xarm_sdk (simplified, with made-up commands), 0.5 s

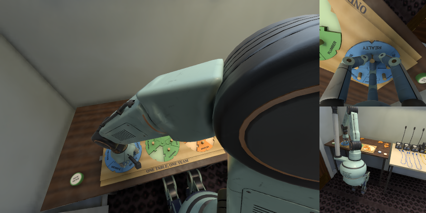R 238 304 826, 0 1 -100, -13 99 1, 7, tips 0 -12 146, 9 5 146, -11 7 146. Base. Head -13 50. Camera 65 193 1367, 63 -14 -76, -22 -98 0
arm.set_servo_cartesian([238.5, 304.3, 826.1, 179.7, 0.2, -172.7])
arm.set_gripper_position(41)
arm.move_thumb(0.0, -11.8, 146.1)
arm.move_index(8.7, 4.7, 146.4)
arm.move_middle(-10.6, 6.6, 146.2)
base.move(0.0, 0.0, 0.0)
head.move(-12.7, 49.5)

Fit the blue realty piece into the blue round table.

arm.set_servo_cartesian([238.7, 304.4, 816.9, 179.7, 0.2, -172.7])
arm.set_gripper_position(0)
arm.move_thumb(0.0, -10.4, 145.2)
arm.move_index(6.7, 3.2, 144.9)
arm.move_middle(-8.6, 4.9, 144.5)
base.move(0.0, 0.3, 0.0)
